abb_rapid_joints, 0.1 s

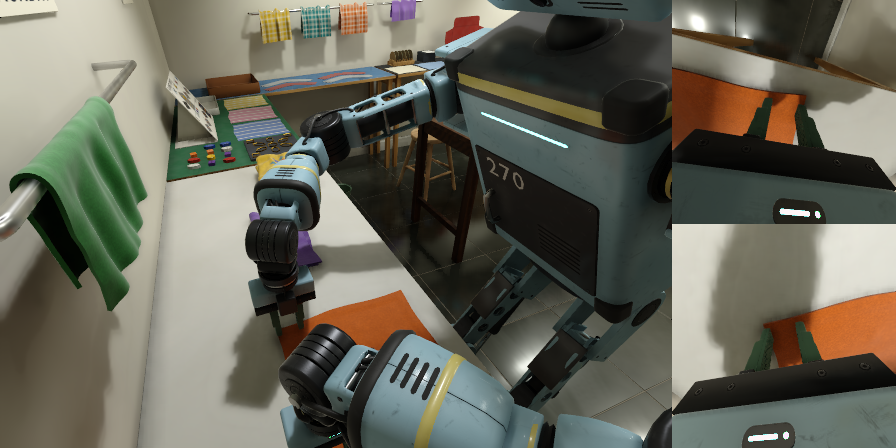R joints 100 16 -93 75 78 -80 -31, 550 -68 804, 0 0 -100, -100 -2 0, 33. L joints 99 32 -92 85 78 -79 -35, 542 179 802, -1 0 -100, 100 2 -1, 33. Torso joints 426. Base. Camera 585 399 1349, -25 -79 -56, -94 33 -5
T_ROB_R: MoveAbsJ [99.6,16.0,-92.8,74.6,77.8,-79.5,-30.8], vmax, fine, tool0;
T_ROB_R: g_MoveTo 32.8;
T_ROB_L: MoveAbsJ [98.6,32.2,-91.8,84.7,77.9,-79.0,-35.2], vmax, fine, tool0;
T_ROB_L: g_MoveTo 33.1;
Set_torso [425.9];
Set_base [0.0,0.0,0.0];

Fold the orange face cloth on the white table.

T_ROB_R: MoveAbsJ [99.4,16.0,-92.9,74.8,77.6,-79.4,-30.6], vmax, fine, tool0;
T_ROB_L: MoveAbsJ [98.5,32.3,-91.8,84.6,77.7,-78.8,-35.3], vmax, fine, tool0;
Set_base [0.0,-0.1,0.0];
